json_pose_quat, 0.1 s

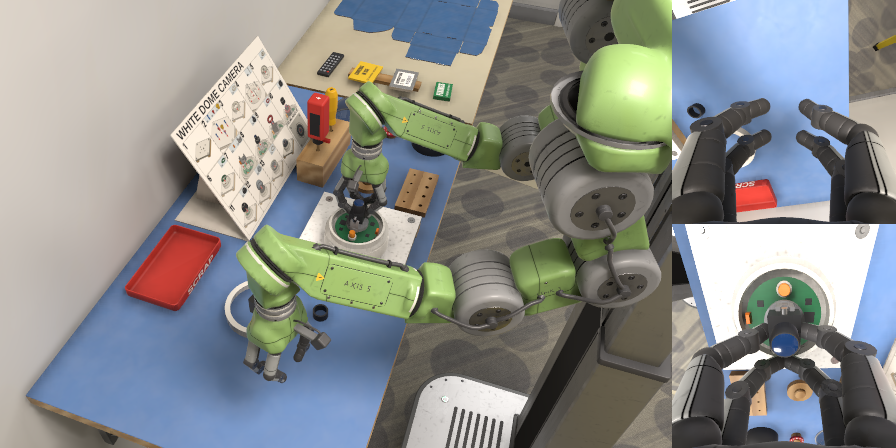R 428 -102 126, 2 0 -100, 100 1 2, 23, tips 19 -18 146, 18 21 146, -18 5 146, -18 -4 146. L 434 326 169, 0 0 -100, 26 97 0, 27, tips 19 22 147, 18 -22 146, -18 -21 146, -18 22 147. Base. Camera 195 798 1042, 21 -66 -72, -95 -32 2
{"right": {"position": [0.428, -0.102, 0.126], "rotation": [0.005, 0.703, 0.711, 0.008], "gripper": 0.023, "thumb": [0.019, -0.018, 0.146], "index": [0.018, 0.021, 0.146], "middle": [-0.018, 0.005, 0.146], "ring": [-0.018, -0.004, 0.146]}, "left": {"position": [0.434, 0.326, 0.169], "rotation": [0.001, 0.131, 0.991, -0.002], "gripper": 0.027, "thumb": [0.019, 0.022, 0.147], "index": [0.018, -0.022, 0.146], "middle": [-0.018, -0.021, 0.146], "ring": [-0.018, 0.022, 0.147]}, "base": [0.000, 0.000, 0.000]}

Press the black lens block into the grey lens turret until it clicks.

{"right": {"position": [0.429, -0.103, 0.119], "gripper": 0.008, "thumb": [0.019, 0.010, 0.132], "index": [0.015, -0.021, 0.121], "middle": [-0.018, -0.034, 0.115], "ring": [-0.018, 0.035, 0.114]}, "left": {"rotation": [0.000, 0.131, 0.991, -0.001], "thumb": [0.019, 0.023, 0.146], "ring": [-0.018, 0.021, 0.147]}}
